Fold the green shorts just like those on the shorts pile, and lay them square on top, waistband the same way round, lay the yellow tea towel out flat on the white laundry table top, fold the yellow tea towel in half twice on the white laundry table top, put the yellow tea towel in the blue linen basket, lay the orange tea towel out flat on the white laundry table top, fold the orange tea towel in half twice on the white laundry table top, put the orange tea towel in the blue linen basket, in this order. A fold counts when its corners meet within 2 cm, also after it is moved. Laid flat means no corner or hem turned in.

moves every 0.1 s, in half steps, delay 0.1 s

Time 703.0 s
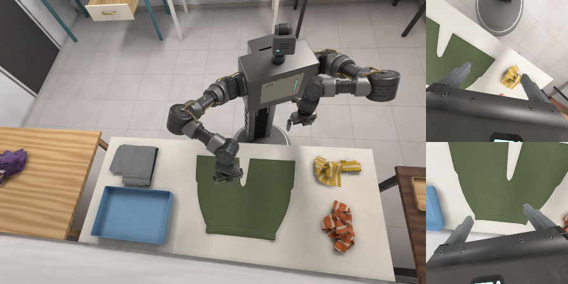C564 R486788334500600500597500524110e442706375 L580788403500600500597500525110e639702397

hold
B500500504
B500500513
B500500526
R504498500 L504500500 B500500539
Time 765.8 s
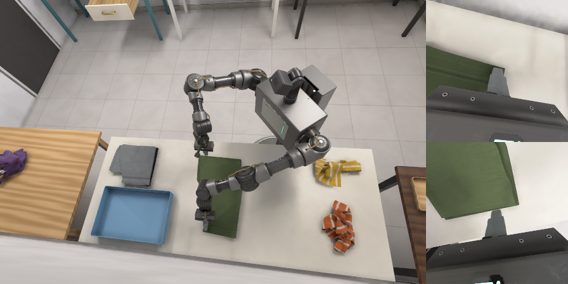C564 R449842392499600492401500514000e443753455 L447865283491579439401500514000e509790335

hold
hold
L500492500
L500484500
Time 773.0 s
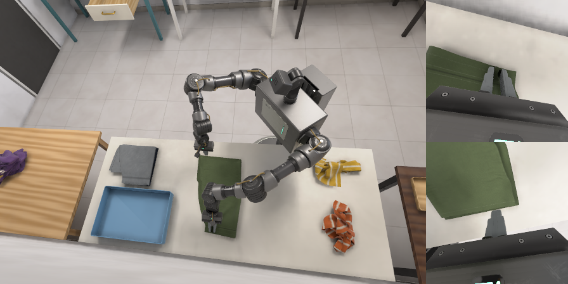C564 R449842392499600492401500514000e443753455 L456865281491579439401500514018e516784321

L498504500
L496506500502498500505
hold
L494506501500500500504
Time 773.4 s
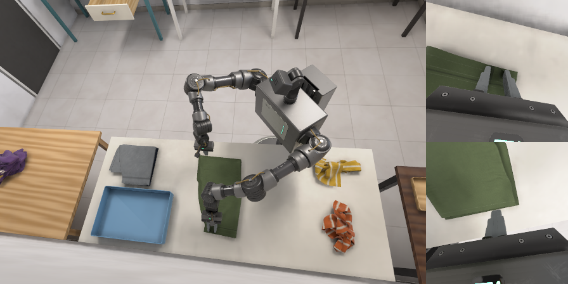C564 R449842392499600492401500514000e443753455 L456865281492579439401500513028e515784322

L494504501
L494504501500500500504
L496506500
L496506500502500500504
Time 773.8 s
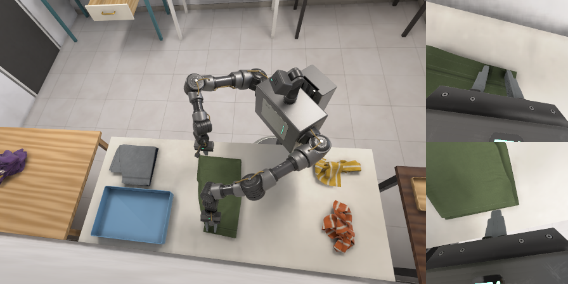C564 R449842392499600492401500514000e443753455 L454865281492578438401500514036e514785324

L494506501
L496506500502500500504
L494506501
hold
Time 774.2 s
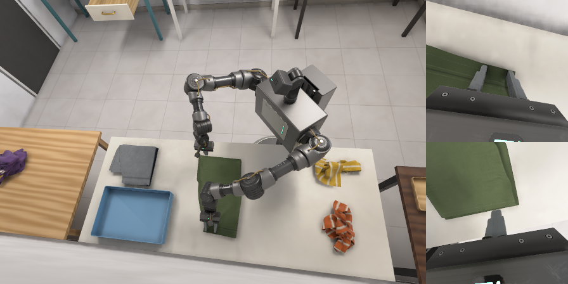C564 R449842392499600492401500514000e443753455 L454865281492579439401501514044e514786325

hold
hold
L498506500500500502496
L496504500
L494506501500502502490
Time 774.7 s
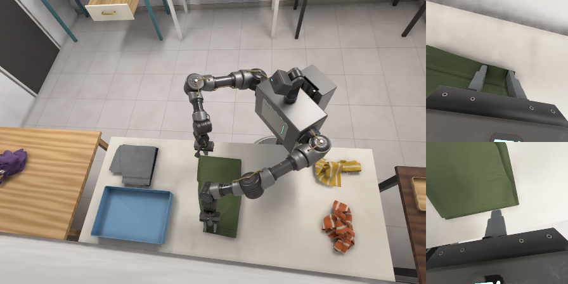C564 R449842392499600492401500514000e443753455 L453865281492578439401501513044e513786325

L492506501
L494506501502500500497
L494506501
L492506499502500502496
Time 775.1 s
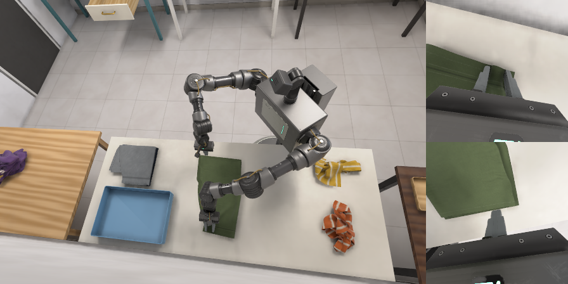C564 R449842392499600492401500514000e443753455 L452865281492579439401501514032e513787327

hold
L494506501500500500495
L492506501
L492506501500500500496
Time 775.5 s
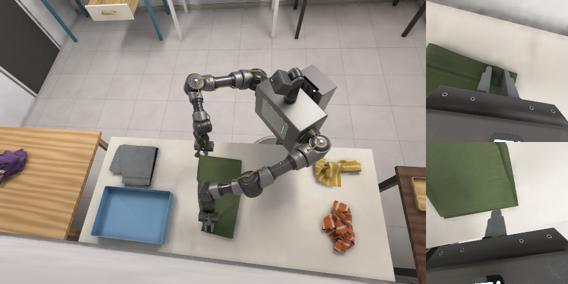C564 R449842392499600492401500514000e443753455 L451865281492578439401501514024e512788329

L494506501502500502500
hold
hold
L494494501500500500510
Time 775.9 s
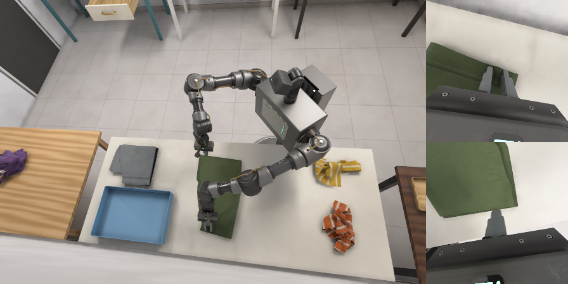C564 R449842392499600492401500514000e443753455 L451865282492579439401500514020e512788329

L490486501500502502522
L490474501
L494462501500500502513
L498456504
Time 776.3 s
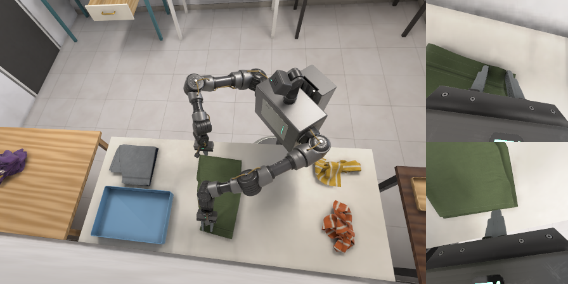C564 R449843391499600492401500514000e443753455 L449861282491579439401500515044e511784329

L501458510
L504460518
L507466525
L507472531
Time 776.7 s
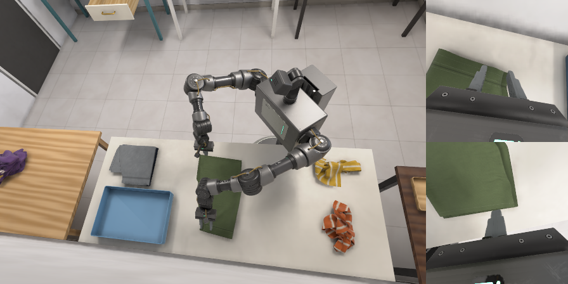C564 R449842391499600492401500514000e443753455 L449853285491579439401499514044e513778328

L510478535
L510480539
L510484539e502474504
L509490533e499476508
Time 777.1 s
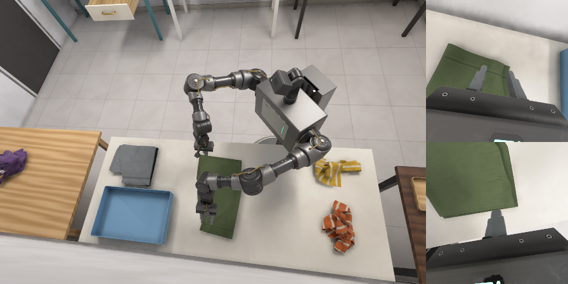C564 R449842391499600492401500514000e443753455 L451848292490579439401499514044e513773327

L508494523e497484508
L505498512e500490504
hold
L500500500
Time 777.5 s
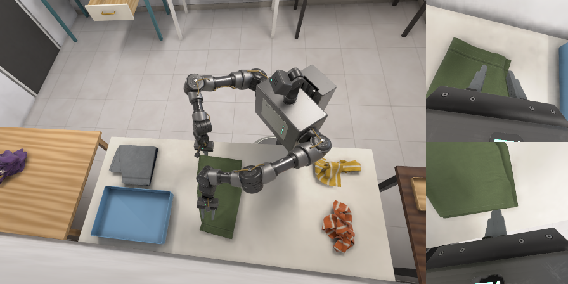C564 R449842392499600492401500514000e443753455 L452847296491579439401499514044e513770328

hold
hold
R500494500 L500494500
R500484500e500484500 L500484500e500484500
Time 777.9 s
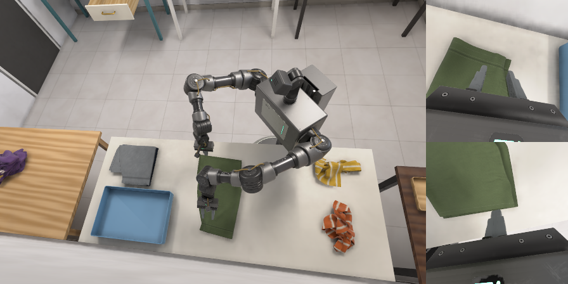C564 R449842391499600492401500514000e444753455 L452846296491579439401499514044e513770329

R500472500e500470500 L500470500e500470498
R502460500e500460500 L502460500e500460498
R502452500e500456500 L502452500e502456500
R500446500e502450502 L500446500e502450500
